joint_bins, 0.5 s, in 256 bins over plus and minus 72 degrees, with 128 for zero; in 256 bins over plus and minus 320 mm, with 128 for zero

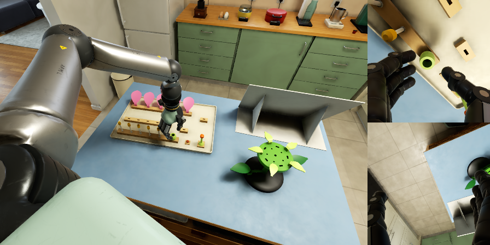R joints -11 146 20 103 -73 52 37, 464 -375 481, 0 0 -100, 0 100 0, 126, tips 0 -75 145, 23 74 147, 0 74 147, -23 74 147. L joints 98 51 -125 90 -62 5 -72, 532 375 79, -1 0 -100, 93 -36 -1, 38, tips 0 29 145, 23 -27 147, 0 -27 147, -23 -28 146. Torso joints 852. Base. Head 34 48. Camera 121 45 717, 56 37 -74, 55 -83 0

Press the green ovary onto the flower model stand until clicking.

128 128 128 128 128 128 128 255 128 128 128 128 128 128 128 128 128 128 128 128 126 128 128 127 129 128 127 78 128 128 128 128 128 128 128 128 128 128 128 128 128 128 128 128 128 128
